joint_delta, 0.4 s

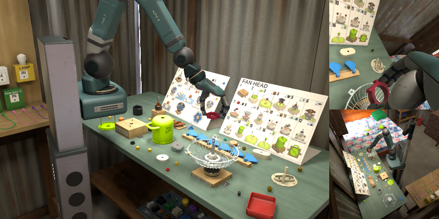R joints 42 13 135 -5 1, 402 -291 230, 1 0 -100, 73 -68 1, 44, tips 15 15 124, 21 71 125, 4 77 125. Torso joints 713. Base. Camera -232 -1138 615, 43 84 -33, 89 -45 0

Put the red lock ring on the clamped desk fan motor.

R579583475436492485t501513498i500492498m500495499 B500500500
